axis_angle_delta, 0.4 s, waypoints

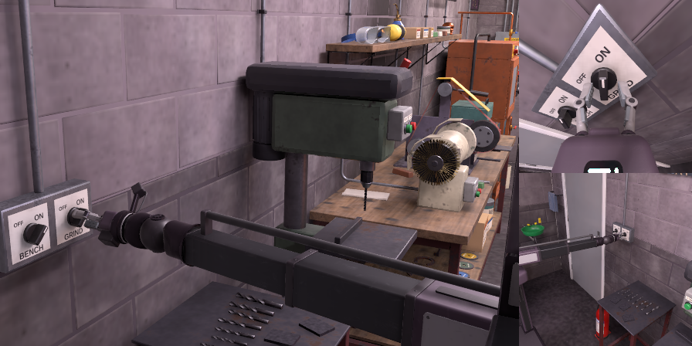R 211 1067 1213, 0 100 -1, 71 -1 -70, 35. Camera -740 179 1641, 87 43 -25, 44 -90 1

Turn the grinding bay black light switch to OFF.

position: 0.0 0.0 0.1; rotation: -0.98 0.07 0.19 1.0; gripper: 0.0
